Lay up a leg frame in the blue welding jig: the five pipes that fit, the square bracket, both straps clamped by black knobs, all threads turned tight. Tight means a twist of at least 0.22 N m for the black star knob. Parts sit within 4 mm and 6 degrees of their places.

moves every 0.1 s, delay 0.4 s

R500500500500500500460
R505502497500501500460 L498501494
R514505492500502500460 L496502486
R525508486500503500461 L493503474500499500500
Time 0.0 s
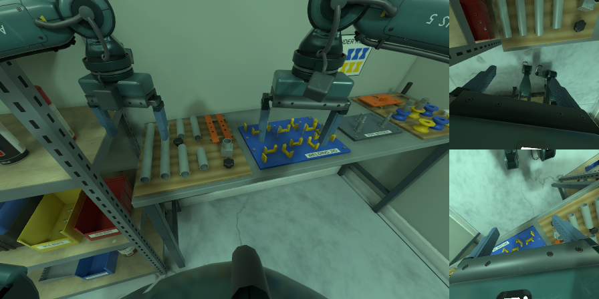C542 R534555318500600500401500510110e600513285 L452559325500600499599500490110e389516288 E506542

R534511481500505500500 L490504465
R541514478500506500500 L486505457500499500500
R544515476500506500500 L484506454500499500500
R546515475499506500500e536515458 L480508454500498500500
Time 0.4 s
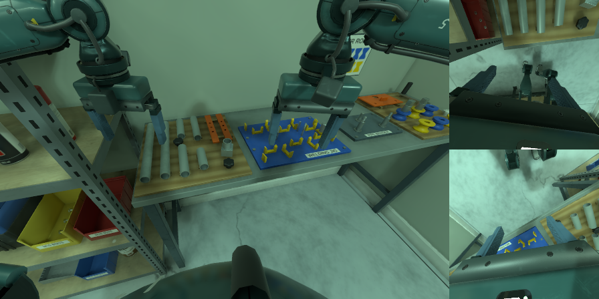C542 R537557316500600500401500512085e603514283 L451560322500600499599500490110e387517286 E506542

R546515475499507500500e532515455 L476510456
R546515475500507499500e529517452 L469513461500498500500
R546515475500506499500 L463515468
R546515475499506499500 L458517475499498500500
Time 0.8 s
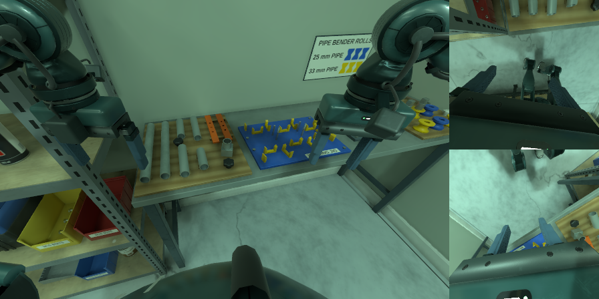C542 R554562307499600501402499520059e617520271 L445562304500600500600500491110e379521277 E506542

R545515475499506500500 L455518482
R545515476500507500500 L453519486499498501500
R546515475500507499500 L453520488
R544514476500506499500 L455519490500498501500
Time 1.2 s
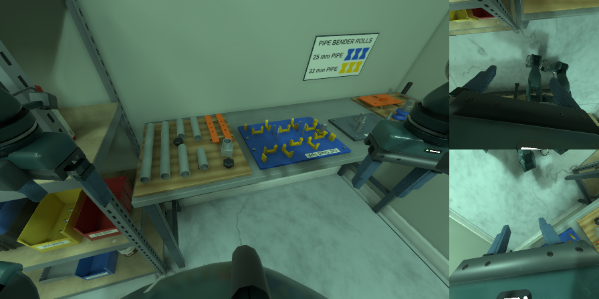C542 R574569296500600500404500529059e630527251 L432568289501600501600499494110e369532258 E506542

R540514478499505500500 L458517491e509513453
R533511483499505500500 L465513493499499501500e507500461
R525508487500504499500 L474510495e505494470
R515505493500502499500 L484506497e504494484
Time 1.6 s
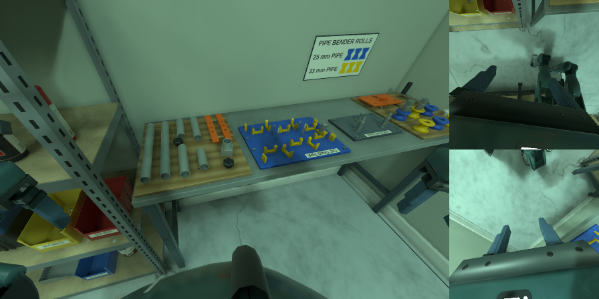C542 R593575286500600500408500538059e635536228 L413575283501600500600499496110e366547234 E506542

R506502497
hold
R500500500
L500500500
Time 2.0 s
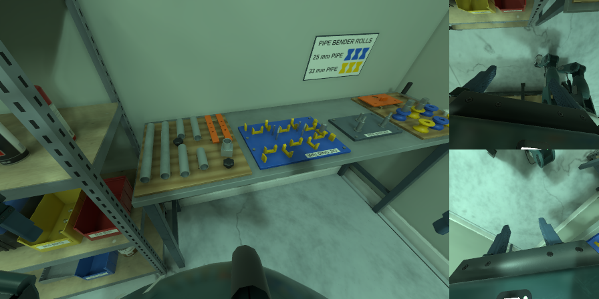C542 R606579279500600500410500544059e633542212 L401581280500600500600500498110e369549217 E506542

B502499504
B509498514
B518496527
B527494541
B534493553
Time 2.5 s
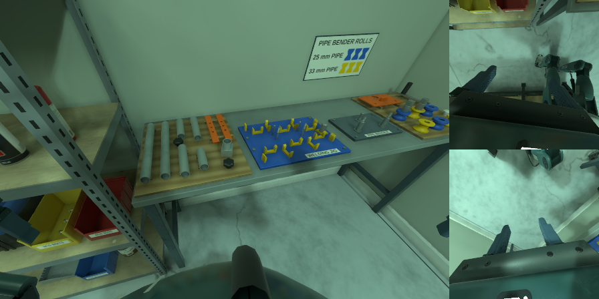C542 R606580279500600500410500544059e633542210 L400581280500600500600500498110e369549216 E506542

B540492563
B545491571
B549491576
B550491578
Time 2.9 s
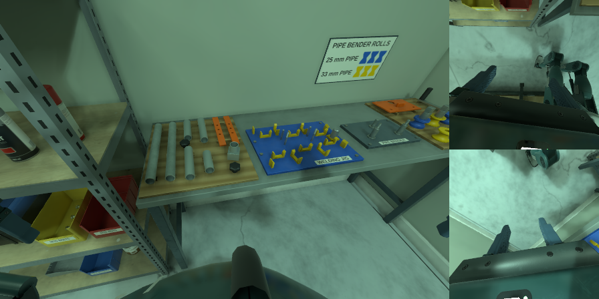C542 R606580279500600500410500544059e633542211 L400581280500600500600500498110e370549216 E506542

B549491578
B547491575
B544491569
B539492560
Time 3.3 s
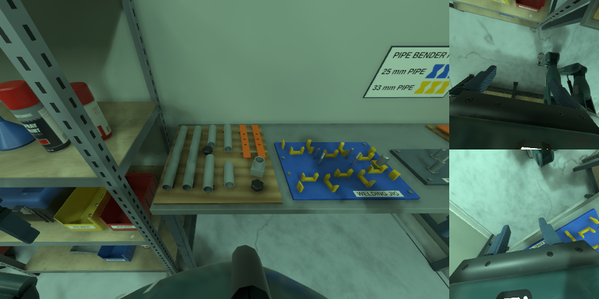C542 R606580279500600500410500544059e633542211 L400581280500600500600500498110e369549216 E506542

B531494550
B523495537
B515497524
B506498510
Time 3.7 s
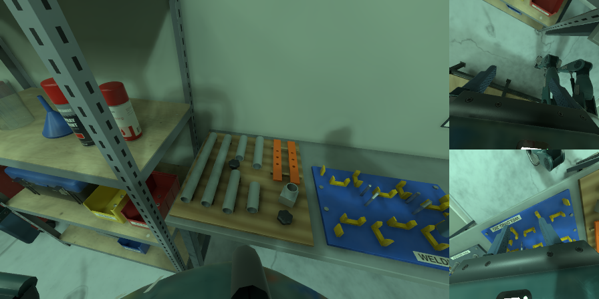C542 R606580279500600500410500544059e633542210 L400581280500600500600500498110e369549216 E506542

hold
hold
hold
hold
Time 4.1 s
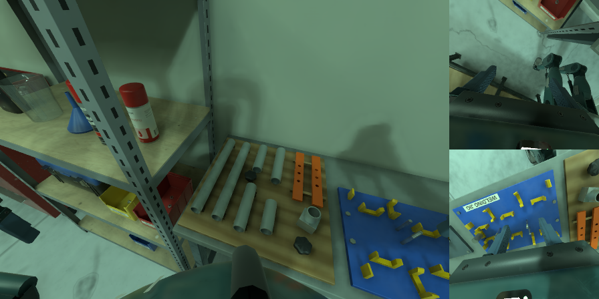C542 R606580279500600500410500544059e633542210 L400581280500600500600500498110e370549215 E506542

hold
hold
E498500
E481499
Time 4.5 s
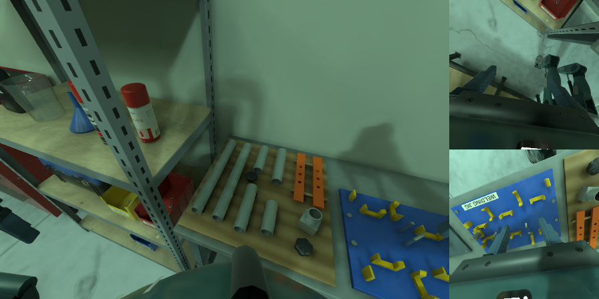C542 R606580279500600500410500544059e633542211 L400581280500600500600500498110e369549216 E506542

E452498
E421496
E402495
E403495
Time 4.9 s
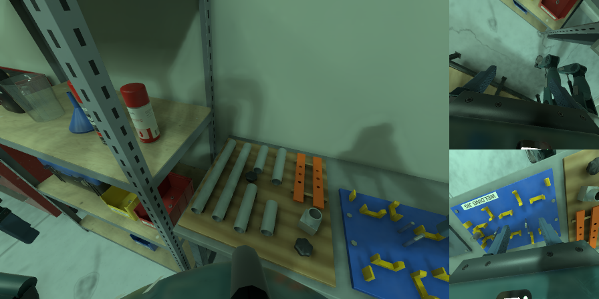C542 R606580279500600500410500543059e633542211 L400581280500600500600500498110e370549215 E506542

E425496
hold
hold
hold
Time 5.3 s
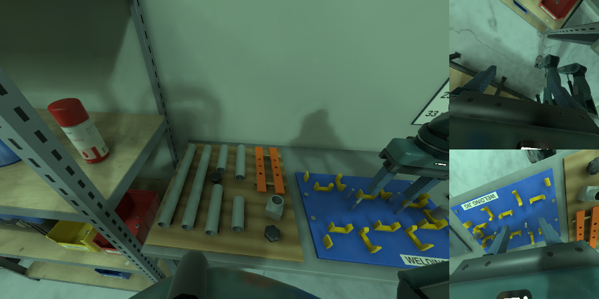C541 R585580309500600500401500514059e632542252 L388581247500600500596500529110e379549176 E488541

hold
hold
hold
hold
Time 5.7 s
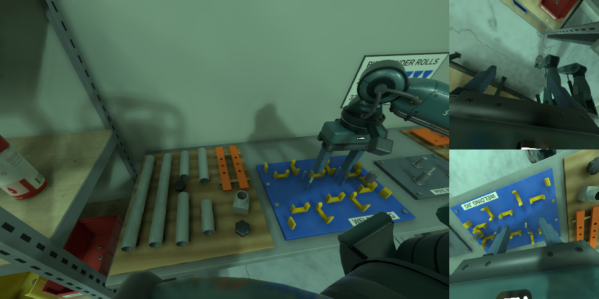C541 R567580324500600500400500494059e624543278 L386582224500600500588500547110e392549153 E476540

R490502499500500500483
R479503497
R467505496500499500500
R459506495500498500500
R452508494
R449508494500499500500
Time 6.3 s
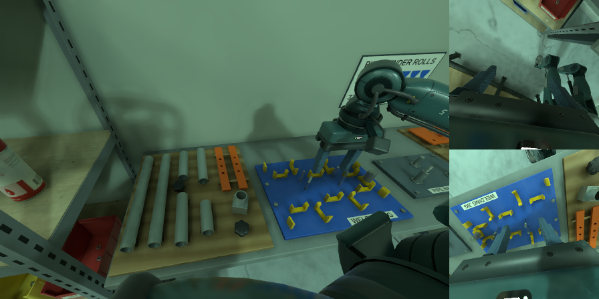C541 R565581325500600500400500494057e623542280 L386581223500600500588500548110e392550152 E476540

R448508494500499501500
R448508494500498501500e462490544
R448508494e458489542
R448507495500499500500e452490540
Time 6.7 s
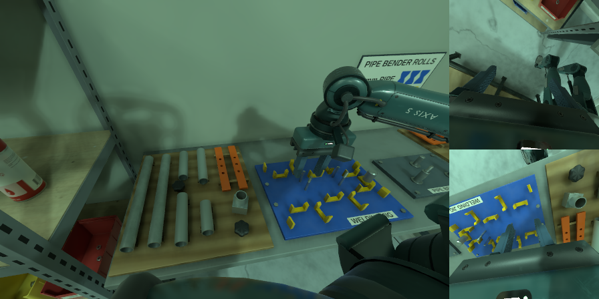C541 R549583323501600500400501492042e617539293 L386581223500600500588500548110e392550152 E476540

R448507494500498501500e450492535
R448508494500498501500
R448508494
R447508495500499501500
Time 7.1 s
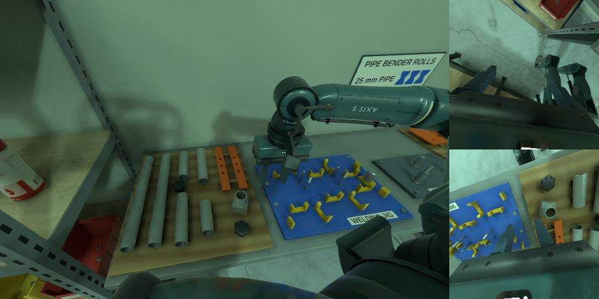C541 R527587320501600500401501490042e602534312 L387581223500600500588500548110e392549152 E476540

R448508495500498501500
R448508494
R448508494500498500500
R448509494
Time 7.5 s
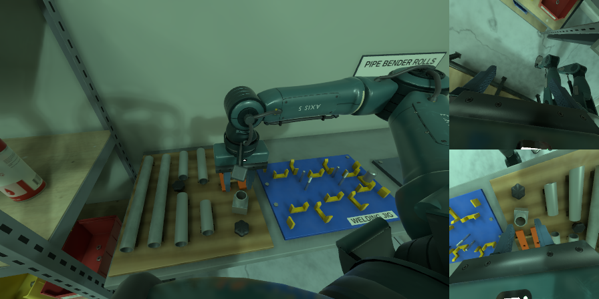C541 R505590317501600500401501488042e580532326 L386581223500600500588500548110e392550152 E476540

R448510494e446503500
R449511494501499501500e451504497
R453512495e454507494
R459513496e462508493
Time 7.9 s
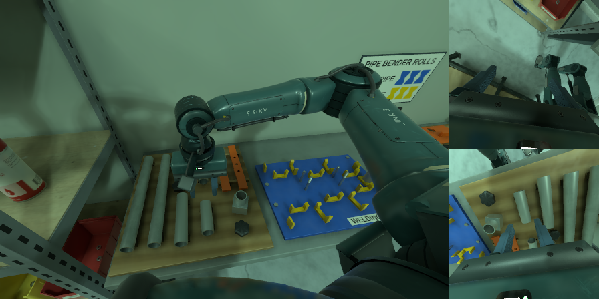C541 R483593315501600500401500485042e557533331 L387581223500600500588500548110e392550152 E476540

R469512497e471506493
R478508498
R489504499
hold
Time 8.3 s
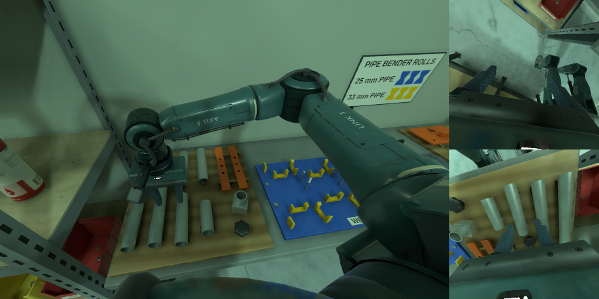C541 R462598312500600500401500484042e535536330 L387582223500600500588500548110e392549152 E476540

hold
hold
hold
R498503509
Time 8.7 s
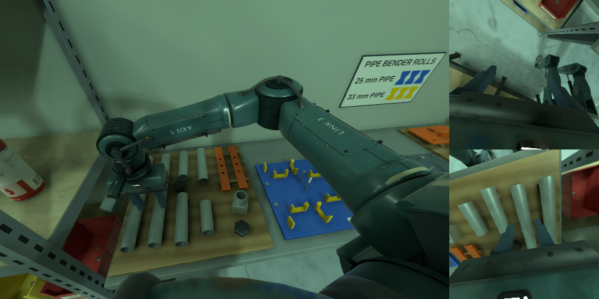C541 R452601311500600500401500484042e525538328 L387581223500600500588500548110e392549152 E476540

R497505519
R495508529
R494510535499500500500
R494512538
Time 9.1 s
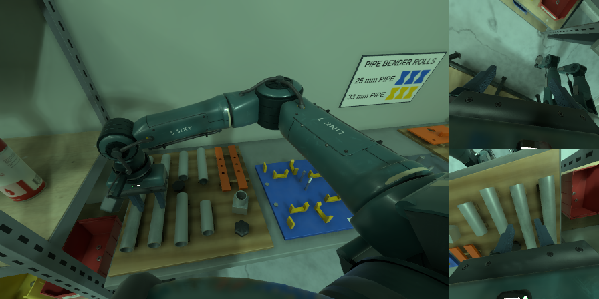C541 R452601311500600500401500484042e526538328 L387581223500600500588500548110e392549152 E476540

R494514535
R496519525
R497522515
R499521506
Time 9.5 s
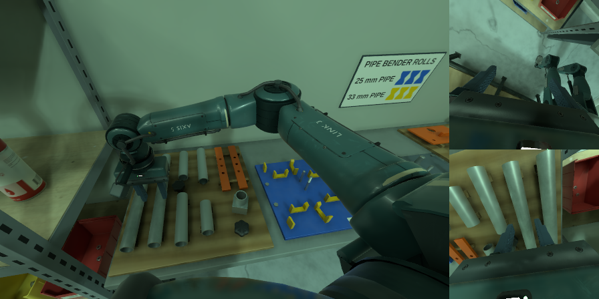C541 R450604322500600500401500484042e525540328 L387581223500600500588500548110e392550152 E476540

R500518502
R500511500
hold
hold
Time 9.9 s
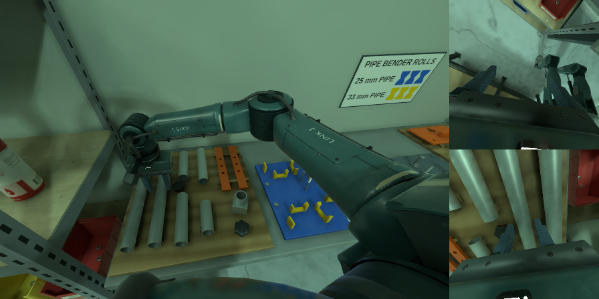C541 R449612333500600499401500484042e523545327 L387581223500600500588500548110e392550152 E476540

R500500500500499500482
hold
R500500500500500500500
hold
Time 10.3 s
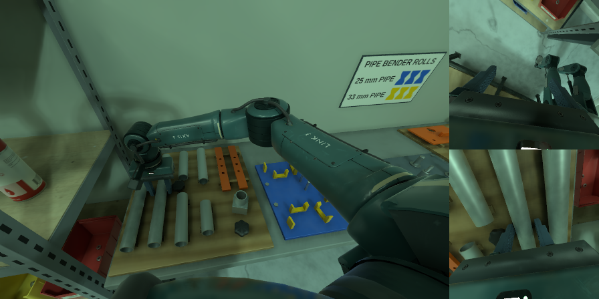C541 R449617333500600499401500484042e522547327 L387581223500600500588500548110e392549152 E476540

R499498499
R499492499
R499485500
R500477501
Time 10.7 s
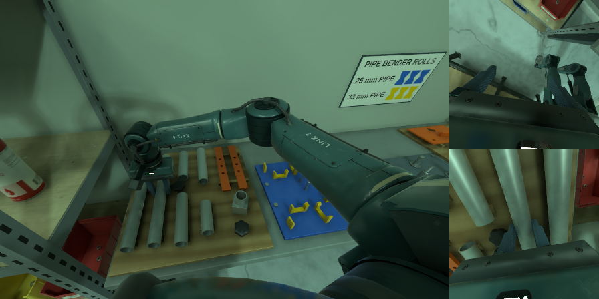C541 R449617334500600499401500483032e522547327 L386581223500600500588500548110e392549152 E476540

R500472500
R500475500
R500481500
R500490500
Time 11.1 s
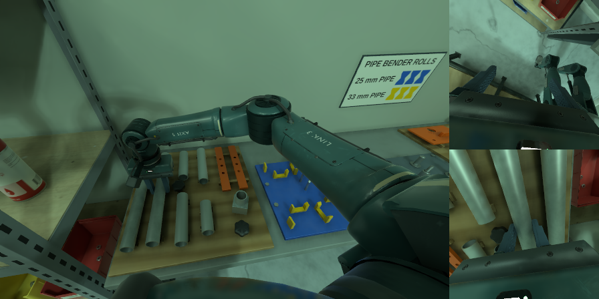C541 R449613333500600499401500484032e523546327 L387581223500600500588500548110e392549152 E476540

R500495500
hold
hold
R507490499
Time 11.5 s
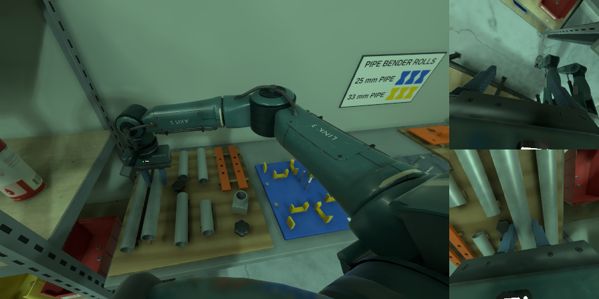C541 R449605333500600499401500484032e523542327 L387581223500600500588500548110e392549152 E476540

R515482499
R526476498500502500500
R536476496500505500500
R545481495500510500500
R551488495500515500500
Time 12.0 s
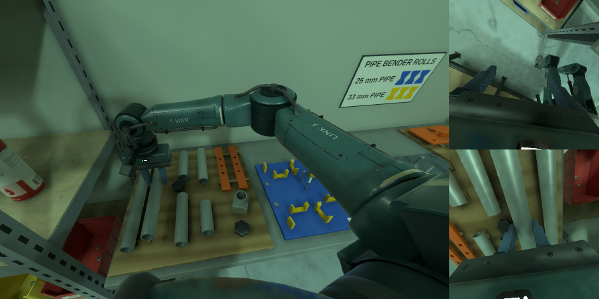C541 R450604333500600499401500483032e525541328 L387581223500600500588500548110e392549152 E476540

R554495494499517499500
R555498494499517499500e553495499
R555500494499517499500e554495495
R555500494500518500500
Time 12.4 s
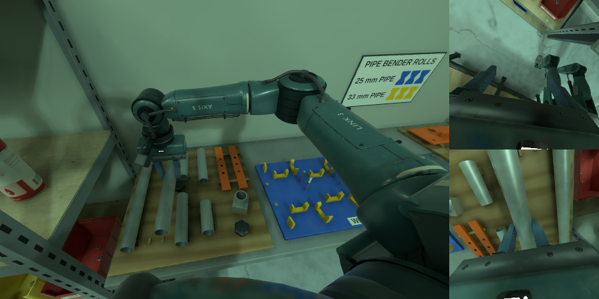C541 R463595332499600500400499491032e539535331 L387581223500600500588500548110e392549152 E476540

R554500495500518500500
R554500495500517499500
R555500494499517499500
R554500494500517500500
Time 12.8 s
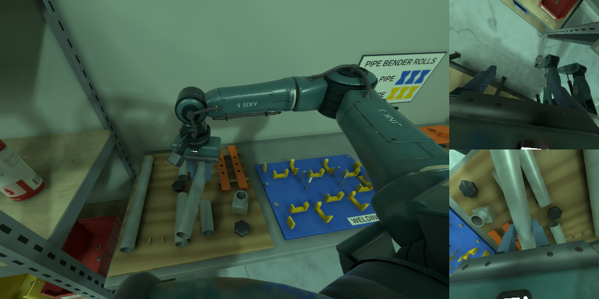C541 R486594330500600500401500515032e561533331 L387581223500600500588500548110e392549152 E476540

R554500494500517500500
R554500494500517499500
R554500494499517499500
R554500495500518500500
